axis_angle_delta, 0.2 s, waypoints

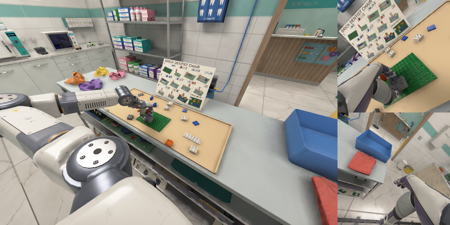R 351 -486 308, 0 0 -100, 100 0 0, 96, tips 15 -12 123, 21 106 124, 4 106 125, -13 107 122, -28 104 102. L 328 563 51, 0 -1 -100, -95 -31 0, 25, tips 14 -27 124, 23 -67 125, 7 -68 125, -10 -43 56, -22 -42 51. Base. Head 52 39. Camera 103 67 515, 48 61 -63, 78 -62 0

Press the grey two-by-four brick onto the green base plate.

right position: 0.0 0.0 0.0
left position: 0.1 -0.1 0.0; rotation: 0.06 0.10 -0.99 0.6; gripper: 1.1; thumb: 0.4 -3.0 -1.1; index: -0.2 1.7 -0.5; middle: -0.1 1.5 -0.6; ring: 0.0 0.0 0.0; little: 0.1 0.1 0.1
base: 0.0 0.0 0.0
head: -0.3 0.0
